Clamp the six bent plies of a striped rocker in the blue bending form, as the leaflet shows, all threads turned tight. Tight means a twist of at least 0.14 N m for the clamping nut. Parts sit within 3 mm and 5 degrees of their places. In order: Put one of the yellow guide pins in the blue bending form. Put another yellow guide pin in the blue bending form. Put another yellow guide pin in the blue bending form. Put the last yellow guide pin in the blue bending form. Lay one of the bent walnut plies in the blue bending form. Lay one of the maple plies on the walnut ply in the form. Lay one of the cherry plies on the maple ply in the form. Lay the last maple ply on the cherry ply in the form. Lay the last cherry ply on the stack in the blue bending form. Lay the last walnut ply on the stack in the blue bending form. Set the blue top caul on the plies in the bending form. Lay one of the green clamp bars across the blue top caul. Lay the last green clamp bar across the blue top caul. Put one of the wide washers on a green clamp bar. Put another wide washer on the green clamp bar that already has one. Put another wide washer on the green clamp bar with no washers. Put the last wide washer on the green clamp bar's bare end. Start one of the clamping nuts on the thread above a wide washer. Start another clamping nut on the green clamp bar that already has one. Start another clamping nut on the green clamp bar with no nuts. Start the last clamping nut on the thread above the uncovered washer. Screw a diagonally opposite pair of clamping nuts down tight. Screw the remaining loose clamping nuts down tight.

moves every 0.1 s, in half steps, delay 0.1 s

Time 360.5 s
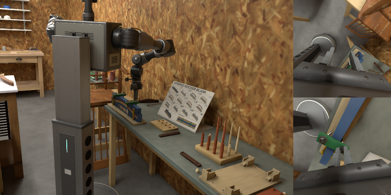C515 R484633703500600499549501587012e535535687 L379595757500600500566500575048e323501753

R503502503500620500500
R503502503500620500500
R504502500499620498500
R504502500499620498500e502498499
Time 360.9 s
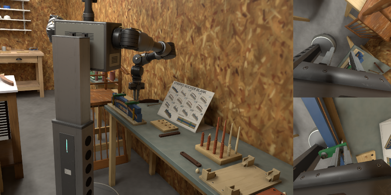C515 R485633703500600500598500519012e537539685 L379595757500600500566500575048e323501753

R504502499500620500500e501488502
R504502499500618500500
R503502497500618500500
R502502495500618500500e501504497
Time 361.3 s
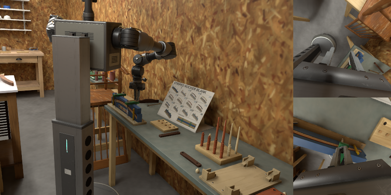C515 R486633703500600500578500437012e538539684 L379595757500600500566500575048e324501753

R502502495500618500500e498488505
R500502496500618500500
R500502494500620500500
R498500494498618501500e498500501
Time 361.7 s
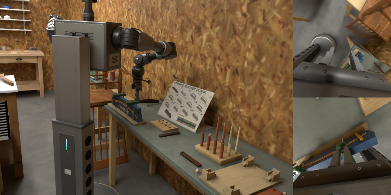C515 R486633702500600500503500400012e538539683 L379595757500600500566500575048e324501753

R498500494498618501500e496490506
R496500495500620500500
R496500495500620500500e497508499
R494500496498620501500e495498504
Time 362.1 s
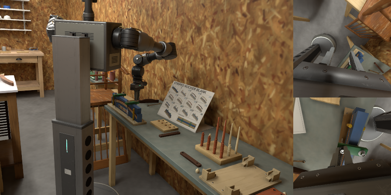C515 R486633701500600500425500433012e538539684 L379595757500600500566500575048e324501753

R495500498498618501500e494494507
R495500498500610500500
R496498500500570500500
R497496499500528500500
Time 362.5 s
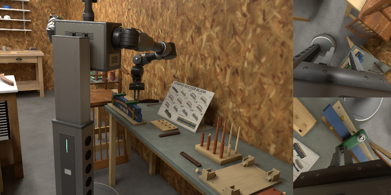C515 R485633701500600500400500499012e537539684 L379595757500600500566500575048e323501753

hold
hold
R500496500500500500510 L527512493500484500472
R498496501500492500508 L559528485500468500500
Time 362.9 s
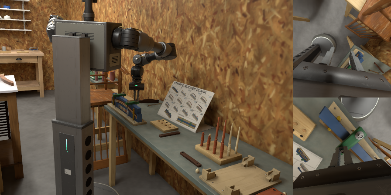C515 R485633701500600500400500502012e537539684 L381595757500600500563500578048e325502753

R500496504501450502500 L591542479500452500500
R501498508500406500500 L609550475500442500500
R503502507500386500500e492480512 L615554475500438500500
R501502504500382500500 L615554475500436500500
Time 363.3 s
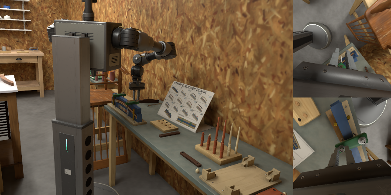C515 R485633702500600500414500449020e537537686 L402605752500600500529500596020e348510759

R500500500500380500500 L616554472502434499500
R499500498500380500500 L614554473502436499500
R499498498500380500500e495482509 L616554472501436497500e616552483
R502500499500380500500 L611552475499438498500
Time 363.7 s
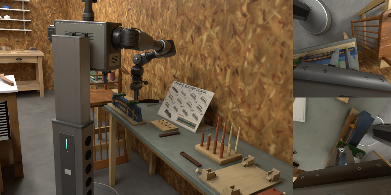C515 R485633702500600500483500401020e536534687 L426617747500600500482500598020e373521758

R500500500500380500500 L593542480500448500500
R500500500500382500500e493482509 L568530486500462500500
R498498501500380500500 L536516492501478497500
R497498499500380500500 L510506498
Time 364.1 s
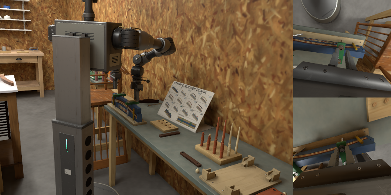C515 R485633702500600500565500424020e534530689 L442624743500600500454500589020e388529754

R497498499500380500500e494484507
R498498501500380500500
R500500500500380500500e487478512
R502502499500380500500e497494503
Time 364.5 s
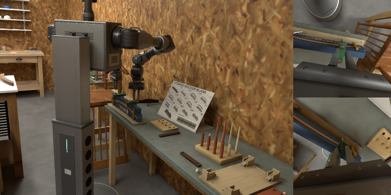C515 R485633702500600500600500501020e532526691 L442624744501600500454500589020e388529754

R500500500500380500500
R499500498498380501500
R500498500501380502500e498492501
R500500500501382502500e508510493
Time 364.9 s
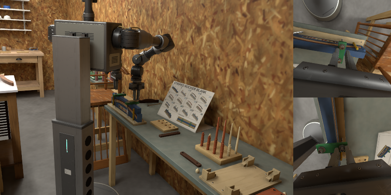C515 R485633702500600500564500577020e532525691 L442624744501600500454500589020e388529754

R500500500500380500500
R500500500500380500500
R500498500500378500500e502500499
R499500498500390500500
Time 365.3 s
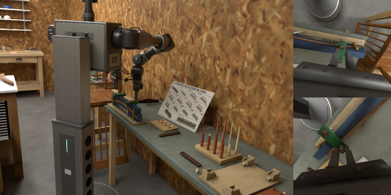C515 R485633702500600500482500598020e532526691 L442624744501600500454500589020e388529754

R499500498500428500500
R500500500500472500500
hold
hold
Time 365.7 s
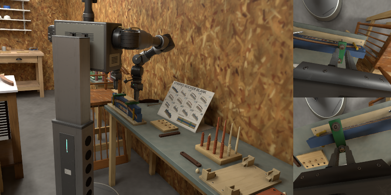C515 R485633702500600500452500587020e532526691 L442624744501600500454500589020e387529754

hold
L502520499501502502505
L502538499
L502542499
L500534500
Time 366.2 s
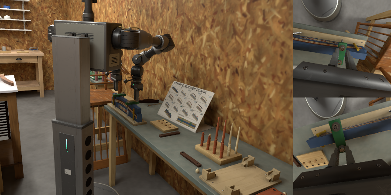C515 R485633702500600500452500588020e532526691 L442629744500600500455500589025e389533753

L499520498
L500506500500500500500
L500500500
hold
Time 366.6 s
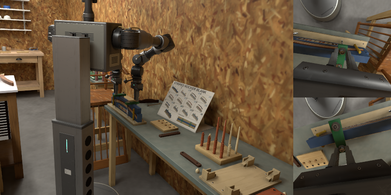C515 R485633702500600500452500588020e532526691 L442633744500600500455500589025e389535752

hold
hold
hold
R500500500500500500480 L500500500500500500475
hold
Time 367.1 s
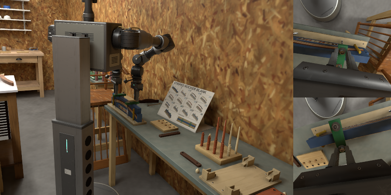C515 R485633702500600500452500588020e532526691 L442633744500600500455500589025e389535752

hold
hold
hold
hold
R500500500500526500500 L501500497500524500500e502488499
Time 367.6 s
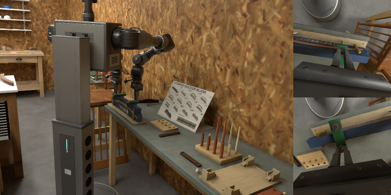C515 R485633702500600500452500588012e532526691 L442633744499600500455500589012e389535752

R500500500500572500500 L501500497500570500500
R500500500500606500500 L501500497498604501500
R500500500500620500500 L501500497498616501500e514468498
R500500500500620500500 L501500497498616501500
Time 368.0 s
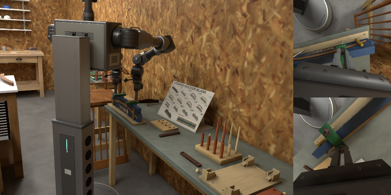C515 R485633702500600500517500599012e534529689 L442633744499600500517500599012e392530752

R500500500500618500500 L501500497498616501500
R500500500500620500500 L501500497498618501500e521470494
R500500500500622500500 L501500497497618499500
R500500500500622500500 L501500497498618501500e511484496
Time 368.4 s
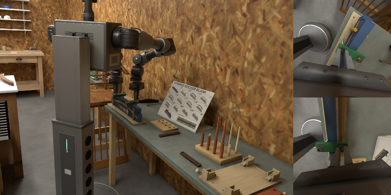C515 R485633702500600500586501551012e536533687 L442633744500600500585500553012e395524751

R500500500499620498500 L501500497498616501500
R500500500499620498500 L501500497498616501500e499496498
R500500500500620500500 L501500497498616501500e498508501
R500500500500620500500 L501500497497616499500
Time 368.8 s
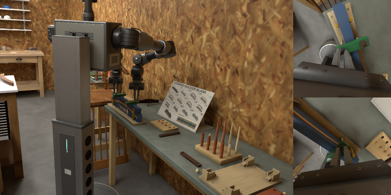C515 R485633702500600500594500467012e537537685 L442633744499600500596501471012e396523751

R500500500500620500500e502510495 L501500497497616499500e501498502
R500500500500620500500 L501500497500616500500e496506501
R500500500500620500500e496500501 L501500497498616501500
R500500500500620500500e496490506 L501500497498616501500e501498497
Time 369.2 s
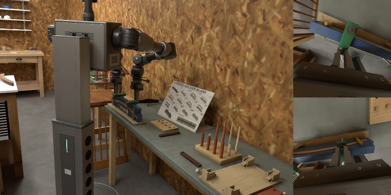C515 R485633702500600500535500406012e537538684 L442633744499600500542501409012e397523750

R500500500500620500500 L501500497498616501500e496508501
R500500500499618498500 L501500497497614499500e494504502
R500500500499620498500e497498503 L501500497497616499500e496502501
R500500500500620500500e497494503 L501500497498616501500e498502501
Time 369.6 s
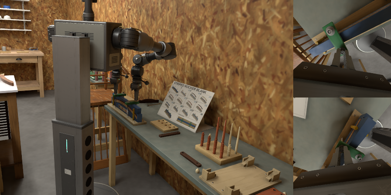C515 R485633702500600500451500413012e537538685 L442633744499600500461500408012e396523750

R500500500500620500500 L501500497498616501500e502502499
R500500500500620500500 L501500497497614499500e496502501
R500500500500620500500 L501500497497614499500
R500500500500594500500 L501500497498590501500
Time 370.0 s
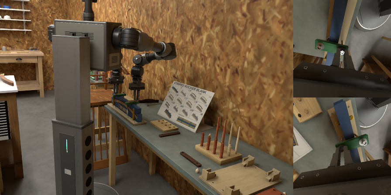C515 R485633702500600499402500481012e537540684 L442633744500600500406500467012e397523750

R500500500500548500500 L501500497500548500500
R500500500500512500500
hold
hold
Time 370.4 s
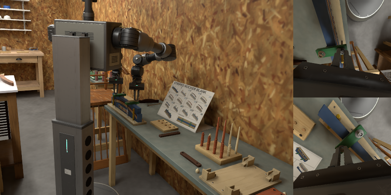C515 R485633702500600499400500502012e538541683 L442633744500600500401500488012e398521750

R500500500500500500510 L501500497498500501510
R500500500500500500508 L501500497498500501508
L501500497500498500500
hold
R499500498500474500500 L499498503500472500500
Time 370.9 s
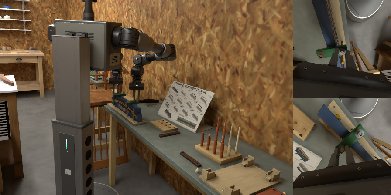C515 R485633702500600500400500502020e537541683 L442633743499600500401499488020e398521750

R500500500500428500500 L499498503500428500500
R500500500500394500500e499480509 L498500501500394500500
R500500500500382500500 L498502501500382500500
R500498500500378500500 L498500501502378499500
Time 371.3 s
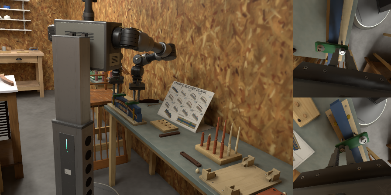C515 R485633702500600500413500450020e537538685 L442633743499600499422499438020e394526751

R500498500500380500500 L500500500502380499500
R499500498500380500500e495484509 L499500498500380500500
R500500500500380500500 L502500499500380500500
R500500500500380500500 L500500500501380502500
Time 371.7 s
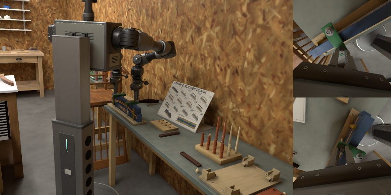C515 R485633702500600500483500401020e536535686 L442633743500600499498499400020e390533752

R500500500500380500500e497480508 L500500500501380502500
R500500500500382500500 L500500500502382499500
R500498500500380500500 L500500500502380499500
R500500500500378500500 L499500498500380500500e496508500
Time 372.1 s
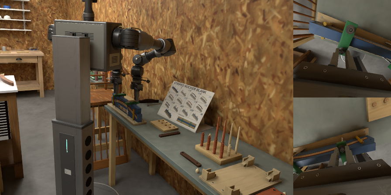C515 R485633702500600500564500423020e535532688 L442633744500600500575500434020e387540752

R500500500500378500500 L500500500500380500500e504494500
R500500500500382500500 L500500500501380502500e506492500
R499500498500380500500 L500500500501380502500e504502499
R500498500500380500500 L500498500500380500500e500502500
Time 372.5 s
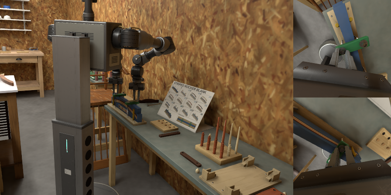C515 R485633702500600500600500500020e533528690 L442633744499600500599501515020e388539752

R500500500498380501500 L500500500500380500500e500498500
R500500500500378500500e500498500 L498500501500378500500e500500500
R500500500500380500500 L499500498500380500500e504498500
R499500498500380500500 L499500498501380502500
